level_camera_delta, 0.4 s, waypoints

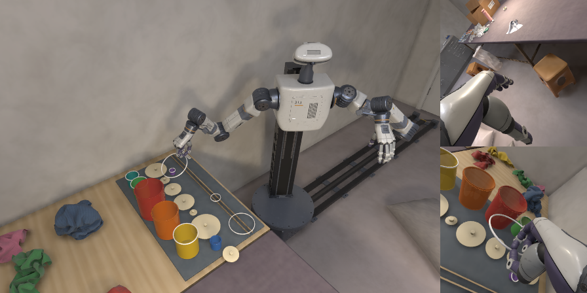R -208 1027 1219, -1 100 -4, -79 -3 -61, 0, tips 17 38 106, 19 52 108, 6 45 63, -10 42 57, -22 42 51. L 698 911 1090, 0 100 0, -4 0 100, 96, tips 15 12 123, 21 -106 124, 4 -106 125, -13 -107 122, -28 -104 102. Base. Camera 1253, -1 62 78, 100 2 0

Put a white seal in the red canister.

R443463429504500499500t500504498i501495497m500500500r500500500l500500500 L499500500 B500500500
